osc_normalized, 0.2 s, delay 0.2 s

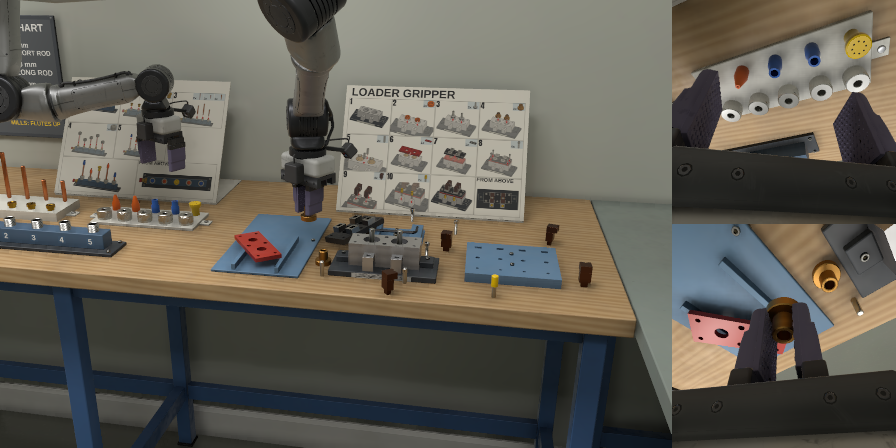R 230 -428 104, 0 0 -100, -1 -100 0, 17. L 200 -11 125, 0 0 -100, 0 -100 0, 94. Base. Camera -745 -1335 573, 71 61 -36, 65 -76 0

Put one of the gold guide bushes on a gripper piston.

[0.119, -0.330, 0.052, 0.000, 0.000, 0.000, 1.00, 0.000, 0.000, 0.000, 0.000, 0.000, 0.000, -1.00, 0.000, 0.000, 0.000]
